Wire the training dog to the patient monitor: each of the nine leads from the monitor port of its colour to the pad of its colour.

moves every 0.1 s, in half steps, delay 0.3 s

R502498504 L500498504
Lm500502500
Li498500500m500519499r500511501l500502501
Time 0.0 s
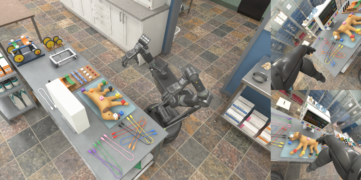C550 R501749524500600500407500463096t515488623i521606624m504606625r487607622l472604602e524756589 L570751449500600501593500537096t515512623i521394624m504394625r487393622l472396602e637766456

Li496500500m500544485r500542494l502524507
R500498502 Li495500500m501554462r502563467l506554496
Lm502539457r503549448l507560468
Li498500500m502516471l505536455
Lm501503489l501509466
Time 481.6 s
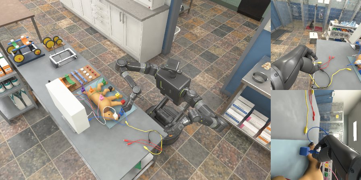C550 R485845480427567490505491401001t514536625i516559626m507546562r490543556l478542550e477796574 L567800412440574531546500589010t515471625i515436626m506456574r490460566l478461560e673808428

Rt505525489i502472487
hold
Rt506525489i503473487
R498504506
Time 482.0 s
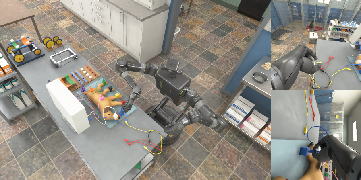C550 R485845480427567490505491401000t514538624i519559626m507546562r490543556l478542550e477796574 L567800412440574531546500589010t515471625i515436626m506456574r490460566l478461560e673808428

hold
hold
R498506506
R499510508t507528488i506472487
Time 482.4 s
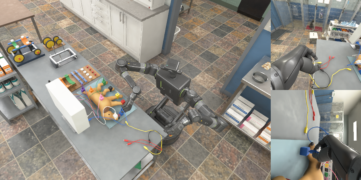C550 R485845480427568490505491401000t514537624i516559626m507545562r490543556l478542550e477797574 L567800412440574531546500589010t515471625i515436626m506456574r490460566l478461560e673808428

R497512510
R497514510t507528487
R497516510
R497518510
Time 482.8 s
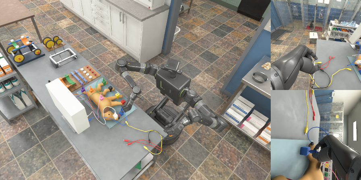C550 R485845480427567490505491401000t514537624i516559626m507545562r490543556l478542550e477797575 L567800412440574531546500589010t515471625i515436626m506456574r490460566l478461560e673808428

R495518510
R495520510
hold
R494520506t506526488i506470486
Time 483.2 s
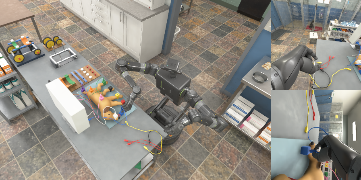C550 R485845481426567489505490401000t515538624i515559626m507545562r490543556l478542550e477797575 L567800412440574531546500589010t515471625i515436626m506456574r490460566l478461560e673808428

R494518504
R496518504t504526488
R500516506
R501516508
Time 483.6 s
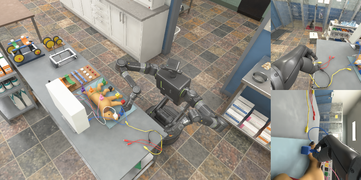C550 R485846481426567489505490401000t514539624i515560626m507545562r490543556l478542550e477798576 L567800412440574531546500589010t515471625i515436626m506456574r490460566l478461560e673808428

hold
R494512506
hold
hold
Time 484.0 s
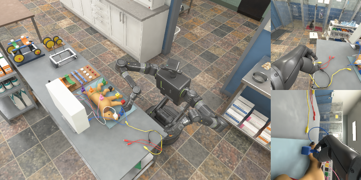C550 R485846481427567489505490401000t512539623i515561626m507545562r490543556l478542550e477798575 L567800412440574531546500589010t515471625i515436626m506456574r490460566l478461560e673808428

hold
hold
hold
Rt507526488
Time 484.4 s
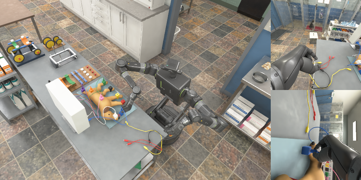C550 R485846481427567489505490401000t513539624i515561626m507545562r490543556l478542550e477798575 L567800412440574531546500589010t515471625i515436626m506456574r490460566l478461560e673808428

R496508506
R500500504
R500496502
R500494502
hold
Rt504524490i505473488
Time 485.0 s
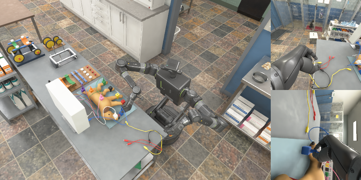C550 R485846481427567490505490401000t514539624i515560626m507545562r490543556l478542550e477798575 L567800412440574531546500589010t515471625i515436626m506456574r490460566l478461560e673808428

Rt504526488i505471487
Rt504527488i505470486
Ri505470486
hold
R502494502
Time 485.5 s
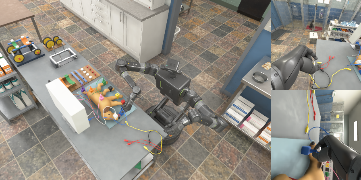C550 R485846481427568491505491400000t515539624i516560626m507545562r490543556l478542550e477797575 L567800412440574531546500589010t515471625i515436626m506456574r490460566l478461560e673808428

R502492500
R502496500
R502500502
R504504502
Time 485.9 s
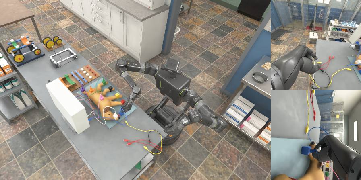C550 R485846481427568491505491400000t515539624i515560626m507545562r490543556l478542550e477797575 L567800412440574531546500589010t515471625i515436626m506456574r490460566l478461560e673808428

R504508502
R504510502t504525489i505474488
R504512502t505521492i504477491
R500512502t505524490i505474489
